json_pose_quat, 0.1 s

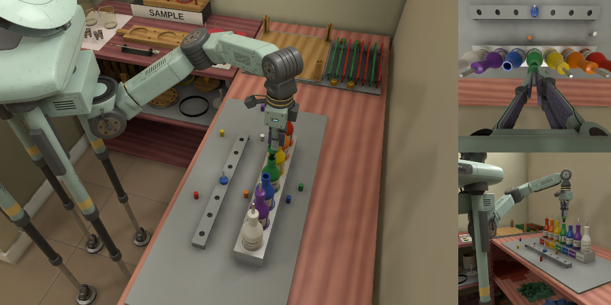R 719 -219 267, 0 0 -100, 40 91 0, 7. Base. Camera 554 -883 981, 4 67 -74, 99 -10 -4
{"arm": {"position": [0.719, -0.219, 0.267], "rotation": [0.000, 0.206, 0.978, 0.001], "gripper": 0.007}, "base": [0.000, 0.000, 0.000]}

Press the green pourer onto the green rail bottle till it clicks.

{"arm": {"position": [0.720, -0.219, 0.259], "gripper": 0.000}}
